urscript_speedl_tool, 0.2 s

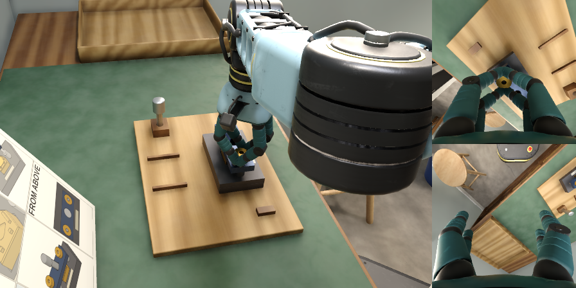R 139 219 936, 0 100 0, -47 0 -88, 112, tips 19 -66 131, 19 66 131, -19 66 131, -19 -66 131. L 62 449 537, 0 100 0, -92 0 40, 0, tips 19 2 129, 19 -5 130, -19 -3 129, -19 4 130. Camera 1334, 3 63 78, 100 -4 0

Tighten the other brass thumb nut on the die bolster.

speedl(in_tool([0.000, 0.000, 0.000, 0.00, 0.00, 0.00]), a=5) # right
rq_move(0) # right
set_thumb([0.000, 0.000, 0.000]) # right
set_index([0.000, 0.000, 0.000]) # right
set_middle([0.000, 0.000, 0.000]) # right
set_ring([0.000, 0.000, 0.000]) # right
speedl(in_tool([0.000, -0.002, 0.001, 0.00, 0.00, 2.02]), a=5) # left
rq_move(255) # left
set_thumb([-0.004, 0.045, 0.017]) # left
set_index([0.000, -0.053, 0.023]) # left
set_middle([0.000, -0.055, 0.023]) # left
set_ring([0.000, 0.048, 0.023]) # left
